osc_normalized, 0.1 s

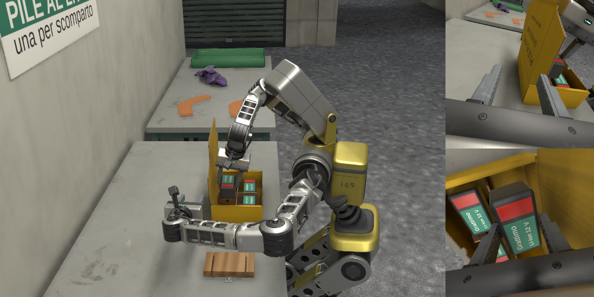R 333 136 135, 23 -10 -97, 95 22 21, 55. L 402 308 158, 12 -98 -14, -99 -12 0, 52. Base. Camera -86 1476 933, 28 -86 -43, -96 -29 -4

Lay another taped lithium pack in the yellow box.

[0.010, 0.001, -0.051, -0.006, -0.002, 0.007, 0.19, 0.000, 0.000, 0.000, 0.000, 0.000, 0.000, 0.06, 0.000, 0.000, 0.000]
